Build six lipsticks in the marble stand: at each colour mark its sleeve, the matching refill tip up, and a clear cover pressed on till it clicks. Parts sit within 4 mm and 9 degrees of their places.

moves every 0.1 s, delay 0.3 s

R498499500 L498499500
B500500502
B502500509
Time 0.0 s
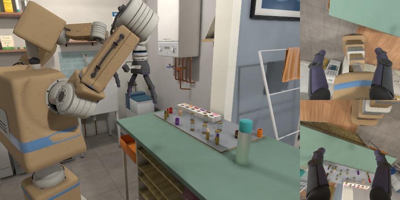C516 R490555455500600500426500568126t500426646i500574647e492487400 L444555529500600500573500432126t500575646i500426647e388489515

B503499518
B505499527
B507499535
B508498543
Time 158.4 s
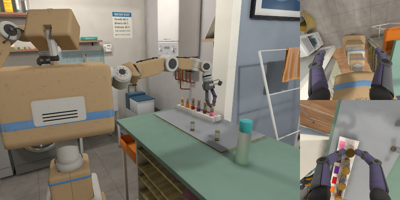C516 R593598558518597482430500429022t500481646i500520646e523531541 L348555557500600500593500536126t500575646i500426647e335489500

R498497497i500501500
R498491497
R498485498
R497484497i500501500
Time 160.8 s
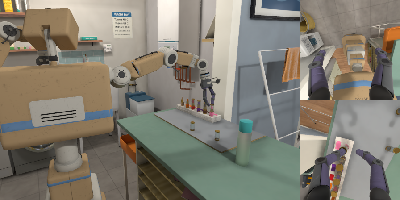C516 R589593554521596484430503429029t500478646i500523646e523522537 L347555557500600500593500536126t500575646i500426647e335490500

R496492492498500500500t500495500i500502500
R496493486497499498500t500502498
R494496474496498496500t500507497i500501500
R494498465495497494500t500507497
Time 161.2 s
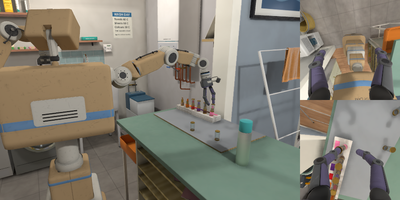C516 R589591553519596482430501429042t500465649i500524647e522519537 L348555557500600500593500536126t500575646i500426647e335489500

R493499458494497492500t500505498
R493499454492497491500
R494499455492496492500t500501500
R494499455492496492500
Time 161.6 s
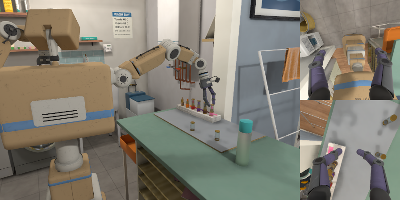C516 R587591539528593476432502426036t500473646i500525647e525509522 L347555557500600500593500536126t500575646i500426647e335489500

R493499454493497491500
R494500454493497491500e498491474
R494504453493496492500
R494510455493496492500
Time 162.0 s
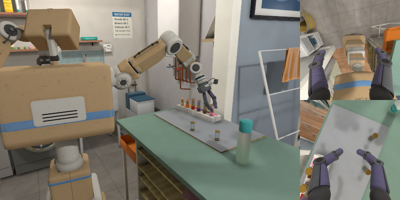C516 R584591520541585468437502423035t500474646i500525647e523502508 L347555557500600500593500536126t500575646i500426647e335489500

R494520459493497492500
R495527463494498493500
R497525473496498495500
R498516483497499497500
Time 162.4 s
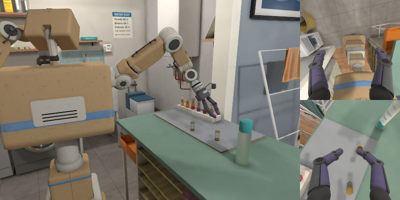C516 R582596501554575462441501419035t500474646i500525647e523501500 L347555557500600500593500536126t500575646i500426647e335489500

R498507491
hold
R499499499
hold
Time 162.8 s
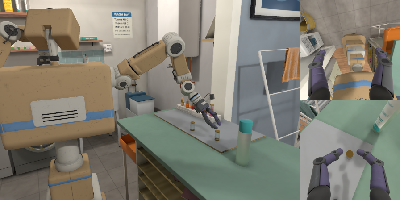C516 R581604492558571460443500418035t500474646i500525647e526505501 L348555557500600500593500536126t500575646i500426647e335490500

hold
hold
R500499500
R501499500
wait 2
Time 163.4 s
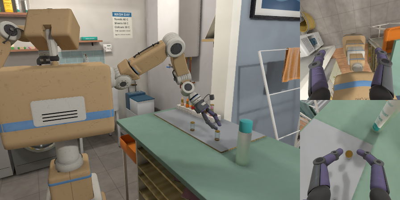C516 R581604493558571459443500418035t500474646i500525647e526505501 L347555557500600500593500536126t500575646i500426647e335489500

hold
R499507499
R499514499
R500516499
R500514498t500505500i500495500
